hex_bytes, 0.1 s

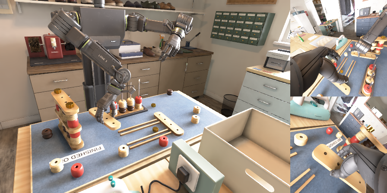R -144 430 621, 3 100 -3, -70 0 -71, 44, tips 12 11 105, 19 68 105, 5 68 105, -9 34 49, -18 33 45. L 87 184 789, -46 89 3, 7 0 100, 57, tips 12 -4 105, 20 -74 105, 5 -74 105, -8 -34 55, -18 -33 50. Base. Camera 526, 2 45 89, 100 -5 0

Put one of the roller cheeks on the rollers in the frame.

86174478B8057E66B2A368008008008008008008008008008008008008008008007FA8007FF800800800488800800800800800800800800800800800800800800800800800800
